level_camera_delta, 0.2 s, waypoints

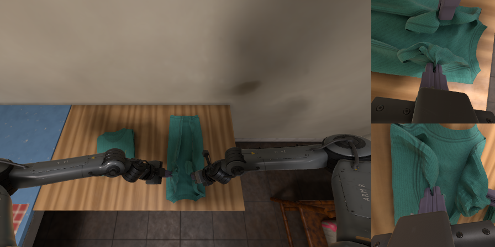R 43 759 53, -43 90 -1, -86 -41 -32, 3. L -84 739 60, 53 85 0, 0 -1 -100, 3. Base. Head 0 66. Camera 816, 0 91 41, 100 0 0

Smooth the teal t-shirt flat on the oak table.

R505495500499502516498 L500500500500500500498 B500500500
